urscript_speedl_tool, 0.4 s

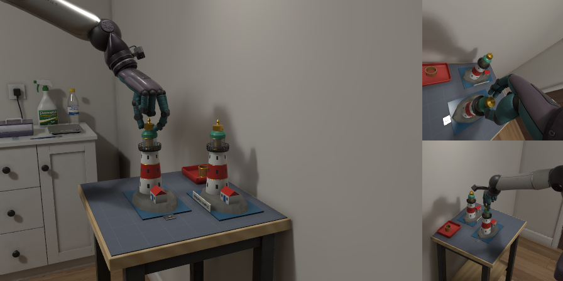R -147 157 891, -2 100 0, 91 2 -41, 31, tips 15 24 124, 24 70 125, 6 70 125, -10 40 65, -22 40 57. Base. Camera 346, 0 22 98, 100 -1 0

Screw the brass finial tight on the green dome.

speedl(in_tool([0.000, -0.002, -0.001, 0.00, -0.01, -1.35]), a=5)
rq_move(172)
set_thumb([0.000, 0.000, 0.000])
set_index([0.000, 0.000, 0.000])
set_middle([0.000, 0.000, 0.000])
set_ring([0.000, 0.000, 0.000])
set_little([0.002, -0.003, 0.005])
set_base([0.000, 0.000, 0.000])
